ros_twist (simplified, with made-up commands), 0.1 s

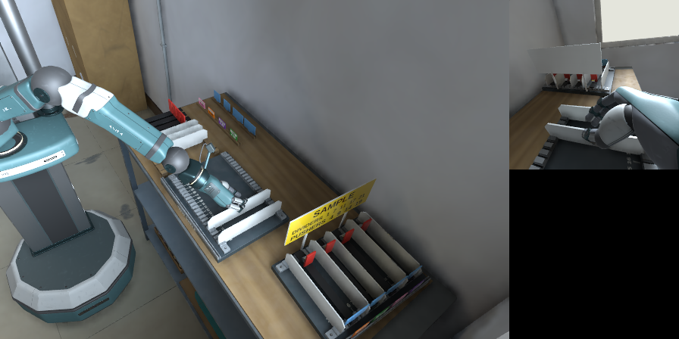R 640 535 116, 1 71 -70, 99 -11 -9, 14, tips 15 32 124, 24 61 125, 7 61 124. Base. Camera 1183 122 948, -53 45 -72, 59 81 7

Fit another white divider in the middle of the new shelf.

twist: {linear: {x: -0.186, y: -0.013, z: 0.028}, angular: {x: -0.04, y: -0.05, z: 0.17}}
gripper: {position: 0.015}
thumb: {thumb_x: 0.000, thumb_y: 0.000, thumb_z: 0.000}
index: {index_x: 0.000, index_y: 0.000, index_z: 0.000}
middle: {middle_x: -0.010, middle_y: -0.002, middle_z: 0.004}
cmd_vel: {linear: {x: 0.000, y: 0.000}, angular: {z: 0.00}}
